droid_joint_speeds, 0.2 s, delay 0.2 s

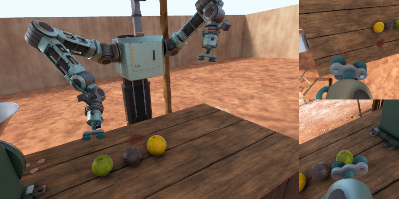R joints 125 52 16 118 11 51 143, 581 -422 103, 81 -23 -54, -28 -96 0, 40. L joints 132 23 60 93 56 -37 143, 566 102 306, 10 -27 -96, -42 -89 20, 40. Torso joints 678. Camera 1103 -429 397, -86 38 -33, 43 90 -8

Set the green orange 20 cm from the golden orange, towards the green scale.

[0.29, 0.05, -0.01, 0.22, 0.35, -0.03, 0.28, 0.00, 0.00, 0.00, 0.00, 0.00, 0.00, 0.00, 0.01, 0.00, 0.000]
